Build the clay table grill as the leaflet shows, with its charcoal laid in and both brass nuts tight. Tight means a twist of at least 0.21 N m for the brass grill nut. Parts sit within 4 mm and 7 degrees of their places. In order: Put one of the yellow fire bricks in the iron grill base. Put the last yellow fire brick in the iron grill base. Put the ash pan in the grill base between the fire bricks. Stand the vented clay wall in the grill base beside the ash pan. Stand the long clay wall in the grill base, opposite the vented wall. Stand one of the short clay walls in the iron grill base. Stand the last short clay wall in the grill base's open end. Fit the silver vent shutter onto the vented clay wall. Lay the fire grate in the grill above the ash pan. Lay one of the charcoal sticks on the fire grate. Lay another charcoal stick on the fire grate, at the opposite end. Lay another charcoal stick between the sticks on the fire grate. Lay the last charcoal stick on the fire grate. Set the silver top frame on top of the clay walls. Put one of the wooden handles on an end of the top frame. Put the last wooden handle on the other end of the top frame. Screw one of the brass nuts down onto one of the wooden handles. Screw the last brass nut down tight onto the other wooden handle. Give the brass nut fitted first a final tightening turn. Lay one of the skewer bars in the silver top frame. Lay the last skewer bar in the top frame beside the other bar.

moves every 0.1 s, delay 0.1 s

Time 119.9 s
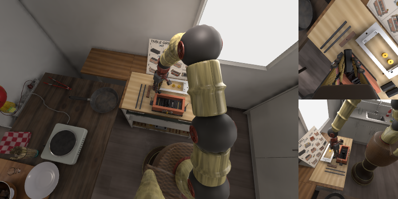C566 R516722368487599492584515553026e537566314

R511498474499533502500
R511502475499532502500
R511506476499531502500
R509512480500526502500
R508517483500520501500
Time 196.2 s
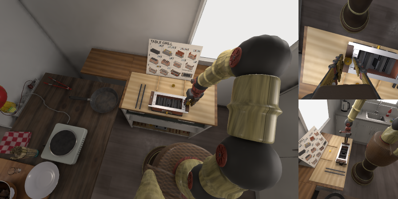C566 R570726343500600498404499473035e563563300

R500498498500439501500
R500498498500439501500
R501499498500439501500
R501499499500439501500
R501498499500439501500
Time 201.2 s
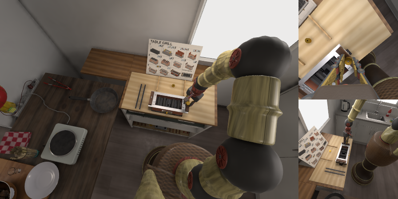C566 R570727343501600499545498411025e563563299

R499498497499561500500
R499498498499562500500
R499497498500562500500
R499497498500561500500
R499497498499561500500
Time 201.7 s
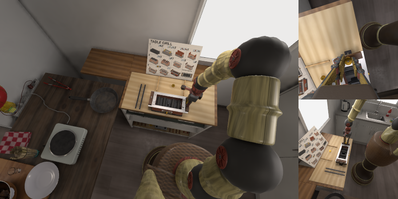C566 R570727343500600498441498420025e563563299

R499497498499562499500
R499497499500558499510
R500497499500537500500
R500497499500514500500
hold
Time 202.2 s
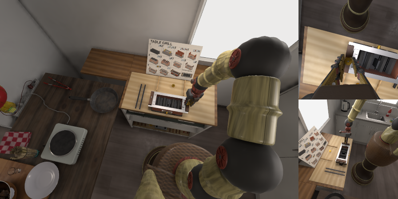C566 R570727343500600498400499495025e563563299

hold
R501499499
R501499499500496500500
R501499499500476501500
R500498499500453501500
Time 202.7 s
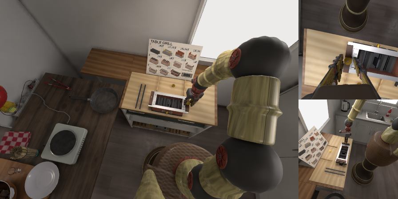C566 R570726343500600497402499482035e563563299

R500498498501442501500
R500498498501439501500
R501499498500439500500
R501499499500439500500
R501499499500440501500
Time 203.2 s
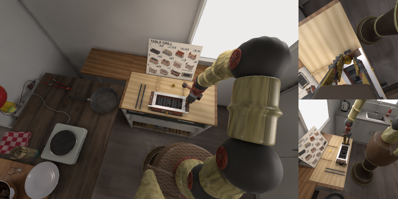C566 R570726343500600498459498409035e563563299

R501498499500439501500
R501498499500439501500
R500498498500439500500
R500498498500439500500
R500498499500439501500
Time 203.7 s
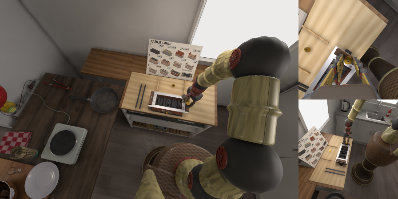C566 R570726343501600498563498422035e563563299

R501499499500440501500
R501499499500440501500
R501499498500439501500
R501498499501439501500
R501498498501439500500
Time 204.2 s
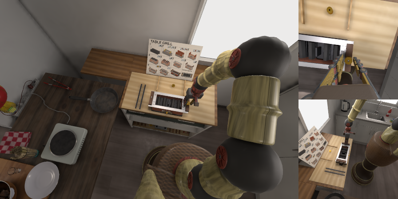C566 R570726343500600498598500520035e563563299

R500498498500439500500
R500498499500439500500
R500499500500440501500
R501499499500440501500
R501498498500439501500
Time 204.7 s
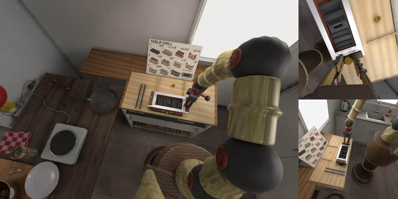C566 R570726343500600498527502596035e563563299

R501498498501439501500
R500498499501439500500
R500499499500439500500
R500498499500443500465
R501498498500461501500
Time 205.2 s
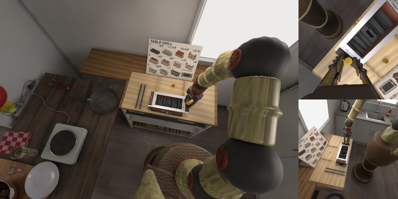C566 R570726343500600498427501568035e563563299

R501498498500480501500
R501499499500493500500
hold
hold
hold
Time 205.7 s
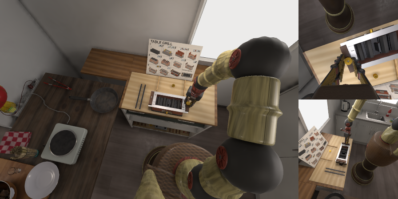C566 R570726343500600498411501545026e563563299

hold
hold
R501498498500524500500
R501498498500549500500
R501498498500561499500
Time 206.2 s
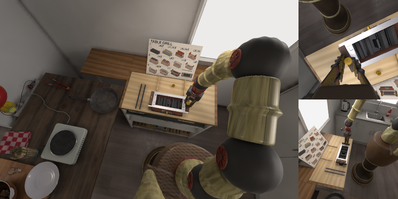C566 R570726343499600498431501572025e564563299

R501498498500561499500
R500498498500561499500
R500498498500562499500
R500498497500562500500
R500498497500561500500
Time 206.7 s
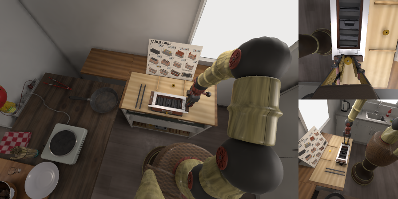C566 R570727343500600499534501594025e563563299

R500498497500561500500
R500498497499562500500
R500498497499562500500
R500498497500561499500
R500498497500561499500
